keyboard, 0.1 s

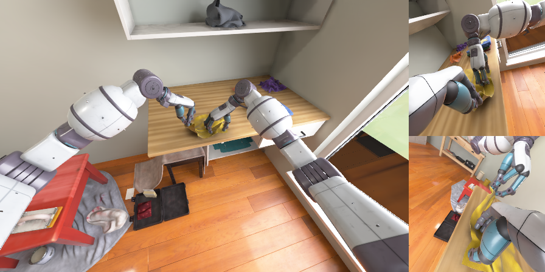R 73 528 561, -4 100 3, -99 -4 -16, 56, tips 21 20 153, 30 96 155, 6 96 155. L -85 435 510, 4 100 -4, -76 0 -65, 0, tips 14 -58 151, 29 -56 153, 6 -76 153. Base. Head 0 46. Camera 1351, 0 72 69, 100 0 0

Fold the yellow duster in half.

R> f2
